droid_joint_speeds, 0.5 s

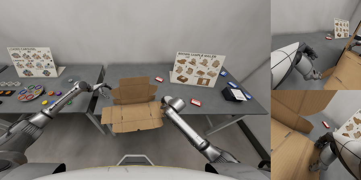R joints 5 28 -32 111 2 -70 42, 542 -238 19, 1 -1 -100, 100 0 1, 72, tips 11 7 135, 25 95 135, 6 95 136, -11 95 131. L joints 24 45 -30 93 89 -49 10, 614 207 94, -25 -65 -72, -93 37 -1, 54, tips 13 -16 134, 25 -85 135, 6 -86 135, -11 -87 131. Torso joints 828. Base. Head 0 50. Camera 126 2 723, 64 0 -77, 0 -100 0

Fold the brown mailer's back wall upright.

[0.00, 0.00, 0.00, 0.00, 0.00, 0.00, 0.00, 0.46, 0.000, -0.003, -0.002, 0.000, 0.000, 0.000, 0.000, 0.000, 0.000, 0.000, 0.000, 0.000, -0.51, -0.10, 0.30, 0.12, 0.21, 0.44, 0.07, 0.49, 0.000, 0.000, 0.000, 0.000, 0.000, 0.000, 0.000, 0.000, 0.000, 0.000, 0.000, 0.000, 0.000, 0.000, 0.000, 0.000, 0.00, 0.00]
